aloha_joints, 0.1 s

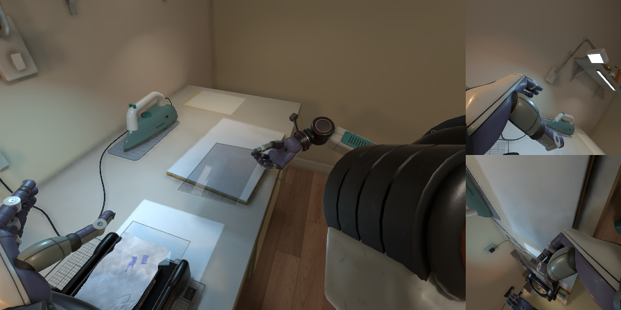R joints 35 17 -42 90 96 -60 105, 476 132 101, -17 93 34, 8 35 -93, 0, tips 16 42 122, 21 56 121, 4 53 122, -12 51 117, -27 54 107. L joints -29 12 79 126 108 -48 19, 251 522 267, 89 -44 -15, -46 -83 -32, 93, tips 15 10 122, 21 -103 119, 4 -105 123, -13 -106 119, -28 -102 98. Torso joints 332. Camera -15 364 521, 74 -24 -62, -30 -95 1
[-0.501, 0.204, 1.378, 2.200, 1.882, -0.833, 0.335, 1.00, 0.015, 0.010, 0.122, 0.021, -0.103, 0.119, 0.004, -0.105, 0.123, -0.013, -0.106, 0.119, -0.028, -0.102, 0.098, 0.618, 0.305, -0.739, 1.570, 1.668, -1.054, 1.838, 0.00, 0.016, 0.042, 0.122, 0.021, 0.056, 0.121, 0.004, 0.053, 0.122, -0.012, 0.051, 0.117, -0.027, 0.054, 0.107, 0.332]

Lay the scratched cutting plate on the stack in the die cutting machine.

[-0.501, 0.203, 1.378, 2.200, 1.882, -0.833, 0.334, 1.00, 0.015, 0.010, 0.122, 0.021, -0.103, 0.119, 0.004, -0.105, 0.123, -0.013, -0.106, 0.119, -0.028, -0.102, 0.098, 0.602, 0.240, -0.798, 1.611, 1.572, -0.989, 1.899, 0.00, 0.018, 0.070, 0.105, 0.020, 0.046, 0.118, 0.005, 0.045, 0.118, -0.012, 0.051, 0.117, -0.027, 0.054, 0.107, 0.332]
